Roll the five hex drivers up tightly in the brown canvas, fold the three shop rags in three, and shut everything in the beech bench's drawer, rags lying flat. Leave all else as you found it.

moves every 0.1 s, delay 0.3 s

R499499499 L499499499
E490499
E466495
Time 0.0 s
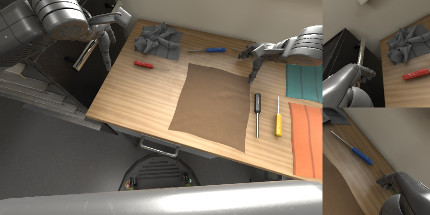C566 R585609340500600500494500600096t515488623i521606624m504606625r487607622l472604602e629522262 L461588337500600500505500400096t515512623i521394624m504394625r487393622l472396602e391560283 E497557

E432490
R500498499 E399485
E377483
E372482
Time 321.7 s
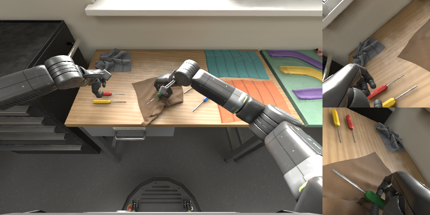C556 R503635359500600501430500572006t518532606i519560608m507545563r490542556l478542551e583592295 L440616348500600500499500400013t517473606i517434608m506456574r490460566l479461559e378562273 E500552

hold
hold
R501499499
Rt501509495i501489495
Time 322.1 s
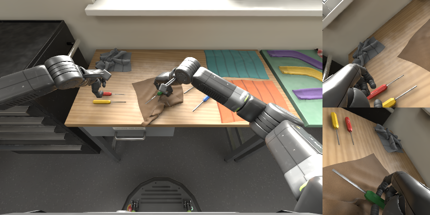C556 R503633360500600501430500572006t518532606i519560608m507545563r490542556l478542551e583592296 L440616348500600500499500400013t517473606i517434608m506456574r490460566l479461559e378562273 E500552

R504496500t502515492i503484491m500500501r500500501l501500501
R508493500t502518490i504481489r500501500
R513488501t502519489m500501500
R518485502m500500499l500500499
R524484504
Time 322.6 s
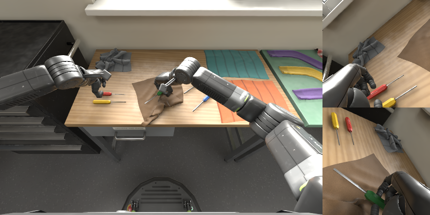C556 R504632360500600501430500572005t518532606i518559607m507545563r490542556l478542551e584591295 L440616348500600500499500400013t517473606i517434608m506456574r490460566l479461559e378562273 E500552

R530487505
R536493506
R540497506
R542499507
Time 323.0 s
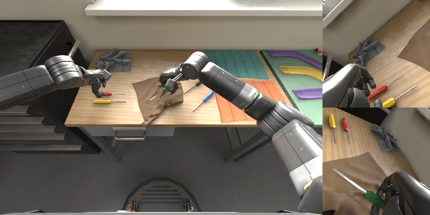C556 R512627361500600501430499572005t518533606i518559607m507545563r490543556l478542551e591588294 L440616348500600500499500400013t517473606i517434608m506456574r490460566l479461559e378562273 E500552

R543501507
R544501508
R544501508
R543501507e517492491
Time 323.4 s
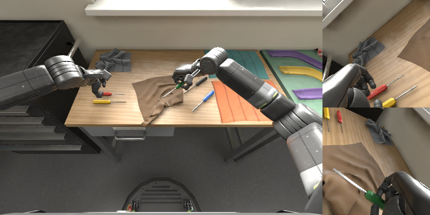C556 R527626364500600501430500572005t518533606i518559607m507545563r490543556l478542551e598587291 L440616348500600500499500400013t517473606i517434608m506456574r490460566l479461559e378562273 E500552

R541502506
R534503506
R525507504
R514510502
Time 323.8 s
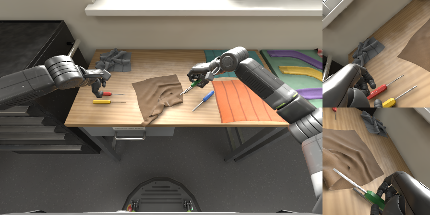C556 R547627368500600501430500572005t518533606i518559607m507545563r490543556l478542551e607584286 L440616348500600500499500400013t517473606i517434608m506456574r490460566l479461559e377562273 E500552

R506513500
R501514499
R499514499
R499513499
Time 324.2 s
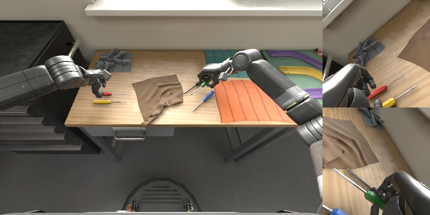C556 R556631370500600500430500572005t518533606i518559607m507545563r490543556l478542551e608585284 L440616348500600500499500400013t517473606i517434608m506456574r490460566l479461559e377562273 E500552

R500510499
R501507499
R501507499t501514492i503486492
R501508499t500505498i501495498
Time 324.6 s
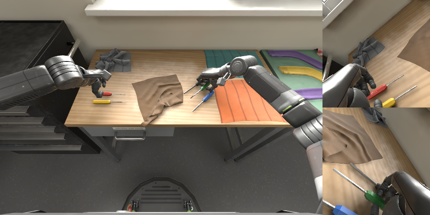C556 R556637370500600500430500572005t518533606i518559607m507545563r490543556l478542551e607587283 L440616348500600500499500400013t517473606i517434608m506456574r490460566l479461559e377562273 E500552

R501509498t500499500i500499500
Rt500498500i500501500
Rt500497500
Rt500497501i500501499
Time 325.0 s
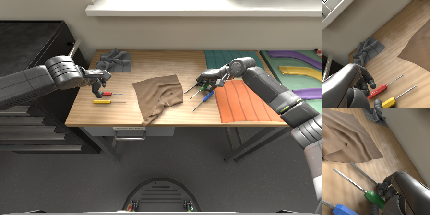C556 R556638371500600501430500572005t518533607i518560608m507545563r490543556l478542551e607587285 L440616348500600500499500400013t517473606i517434608m506456574r490460566l479461559e378562274 E500552

Rt500494501i499505499m500499502r500499501l500499501
Rt500493501i499506499m500499506r500500503
Ri500504500m500498507r500498506l500499504
R503507497t500496500m500499507r500499503
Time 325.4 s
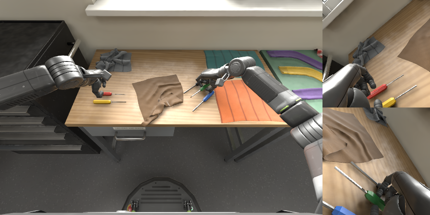C556 R556637371501600500430500572008t517531606i518562608m507545563r490543556l478542551e607587285 L440616348500600500499500400013t517473606i517434608m506456574r490460566l479461559e378562274 E500552

R502497499t500500499m500500505r500497504l501499506
R500487499t500502499m500501504r500498504l501500503
R500484499t500503500l500500503
R500483499l500500502 L499499499
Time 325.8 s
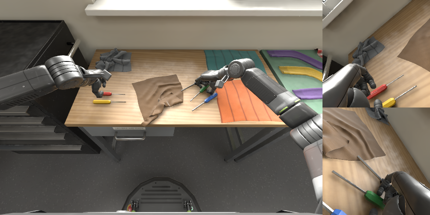C556 R556639370501600500430500572016t517524607i518567607m507543571r490541561l478540555e607588283 L440616348500600500499500400013t517473606i517434608m506456574r490460566l479461559e377562273 E500552

R500483499r500501501
R499482498500502500500r500501501
R496482497500504500500l501499501
R492483496500508500500r500500501
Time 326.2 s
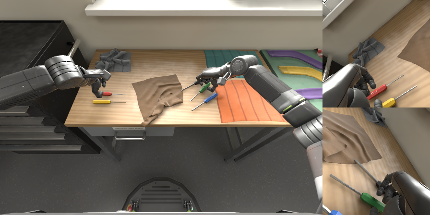C556 R556634370500600501430500572014t517527607i518567607m507544574r490539565l478540558e608586284 L440616348500600500499500400013t517473606i517434608m506456574r490460566l479461559e377562273 E500552

R489483494499511500500
R486483492499514500500
R485483491500516500500e501495502
R484483491500516500500
